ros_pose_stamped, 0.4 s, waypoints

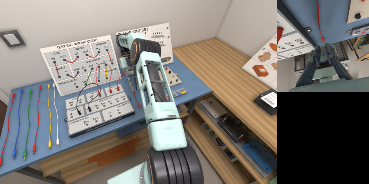R 512 -104 94, -68 4 -74, -5 -100 0, 18. Base. Camera -7 103 683, 60 -27 -75, -41 -91 0
pose: {position: {x: 0.5121, y: -0.1037, z: 0.0939}, orientation: {x: -0.931, y: 0.022, z: 0.363, w: 0.011}}
gripper: {position: 0.0177}
base: {forward: 0.0000, left: 0.0000, turn_left: 0.000}

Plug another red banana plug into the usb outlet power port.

pose: {position: {x: 0.5135, y: -0.1035, z: 0.0716}, orientation: {x: -0.929, y: 0.024, z: 0.370, w: 0.005}}
base: {forward: 0.0000, left: 0.0001, turn_left: 0.000}
